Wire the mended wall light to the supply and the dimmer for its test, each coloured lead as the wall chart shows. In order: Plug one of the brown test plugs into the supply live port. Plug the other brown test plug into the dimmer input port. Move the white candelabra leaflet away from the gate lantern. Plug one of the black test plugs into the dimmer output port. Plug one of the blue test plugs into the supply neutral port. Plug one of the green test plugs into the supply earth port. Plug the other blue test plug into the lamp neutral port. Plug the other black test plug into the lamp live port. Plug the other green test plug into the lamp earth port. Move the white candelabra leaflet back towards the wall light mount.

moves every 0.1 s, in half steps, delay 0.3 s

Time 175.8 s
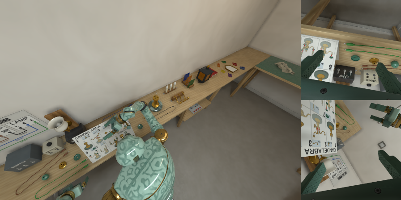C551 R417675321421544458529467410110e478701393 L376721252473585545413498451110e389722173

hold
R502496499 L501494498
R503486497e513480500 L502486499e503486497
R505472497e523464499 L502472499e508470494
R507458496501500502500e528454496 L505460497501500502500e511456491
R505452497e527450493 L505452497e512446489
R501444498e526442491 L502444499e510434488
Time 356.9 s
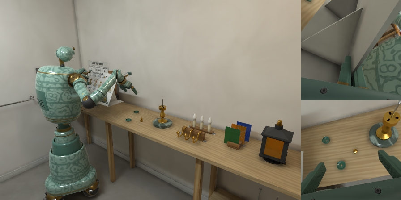C518 R463606636541578548576500435110e395603569 L346613737545549425444450434003e250592788

L545582494
L529582495
L518580498e519536486
L508564498e511526491
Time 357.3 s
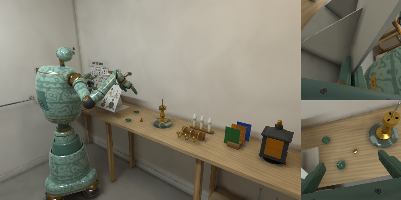C518 R463606636541578548576500435110e395603570 L360628735544549425444450434003e264600788

L503546499e506522492
L500524500e500516493
Le498508496
L498500499500498500500
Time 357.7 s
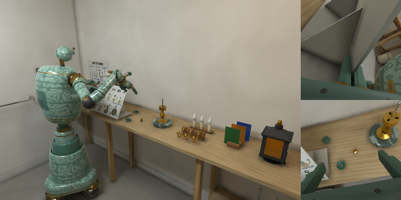C518 R463606636541578548576500435110e395603570 L364644734544549425444450434003e268608785

hold
hold
L498500499501500503540
L498500499502500501540
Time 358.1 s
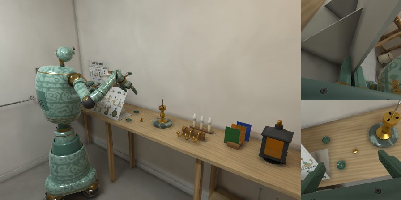C518 R463606636541578548576500435110e395603570 L364647734545549425444450434003e268610785

L500500500502500501525
hold
L499498502
L490488515
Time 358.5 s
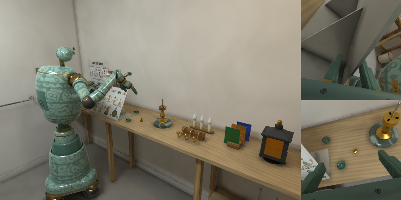C518 R463606636541578548576500435110e395603570 L364647734544549425444450434043e269609785

L479476532
L471468548
L466462555500500500495
L459456552
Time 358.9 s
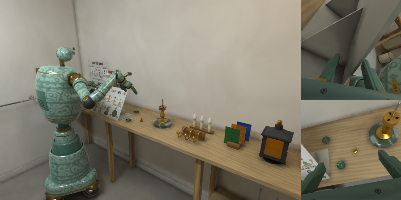C518 R463606636541578548576500435110e395603570 L364646735544550425445450434046e268609785

L451450542
L441446528
L435442519
L438450510
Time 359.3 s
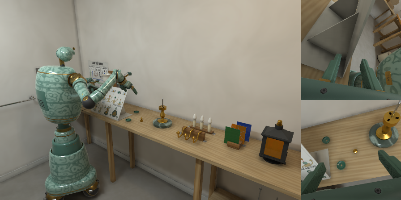C518 R463606636541578548576500435110e395603570 L356639746545550426445450433041e260604787

L450460503
L471476500
hold
hold
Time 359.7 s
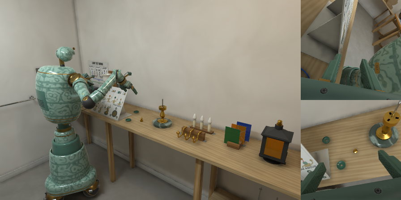C518 R463606636541578548576500435110e395603570 L344628750545550426445450433041e247597787

hold
hold
hold
hold
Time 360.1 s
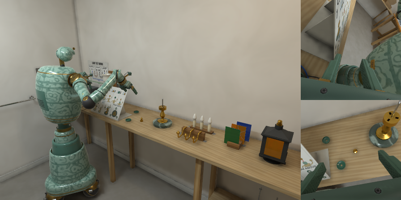C518 R463606636541578548576500435110e395603570 L341625751544550426445450433041e244595786

hold
hold
hold
hold
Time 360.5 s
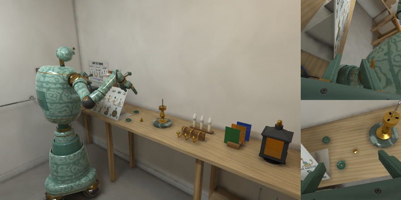C518 R463606636541578548576500435110e395603570 L341625751544550425445450434041e244595786

hold
hold
hold
hold
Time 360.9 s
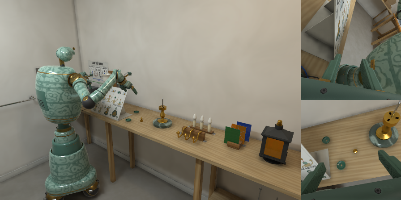C518 R463606636541578548576500435110e395603570 L341625751544550425445450434041e244595786

done
